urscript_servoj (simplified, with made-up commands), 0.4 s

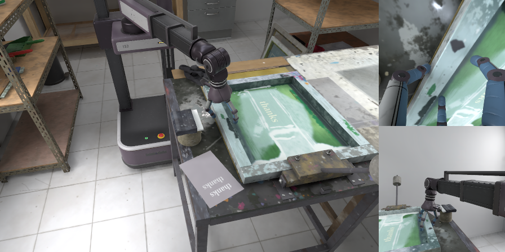R joints -22 111 135 10 -90 -68, 671 293 27, -7 17 -98, 2 99 17, 100, tips 0 -34 149, 61 35 147, -60 35 146. Torso joints 546. Camera 1415 23 678, -72 13 -68, 20 98 -2
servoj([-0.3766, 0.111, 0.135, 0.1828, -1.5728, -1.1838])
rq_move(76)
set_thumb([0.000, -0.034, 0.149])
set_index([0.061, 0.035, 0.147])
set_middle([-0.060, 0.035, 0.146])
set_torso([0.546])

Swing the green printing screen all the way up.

servoj([-0.3787, 0.111, 0.135, 0.1847, -1.5719, -1.1850])
rq_move(106)
set_thumb([0.000, -0.009, 0.141])
set_index([0.060, 0.035, 0.146])
set_middle([-0.061, 0.035, 0.146])
set_torso([0.548])
